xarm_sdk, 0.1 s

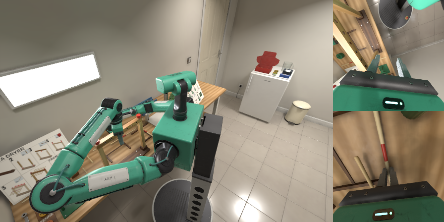R 703 -92 863, 0 0 -100, 93 -38 0, 9. L 323 193 1271, -1 1 -100, -64 77 1, 50. Base. Camera -123 635 1865, 30 -75 -59, -93 -36 -2
right.set_servo_cartesian([702.9, -91.7, 863.1, -179.9, 0.3, 67.8])
right.set_gripper_position(69)
left.set_servo_cartesian([322.6, 192.8, 1271.1, 179.3, -0.1, -140.0])
left.set_gripper_position(386)
base.move(0.0, 0.0, 0.0)

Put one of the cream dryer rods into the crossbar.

right.set_servo_cartesian([703.3, -91.6, 882.0, -179.9, 0.4, 68.3])
right.set_gripper_position(0)
left.set_servo_cartesian([322.6, 192.7, 1271.1, 179.3, -0.1, -140.0])
base.move(-0.1, 0.0, 0.0)
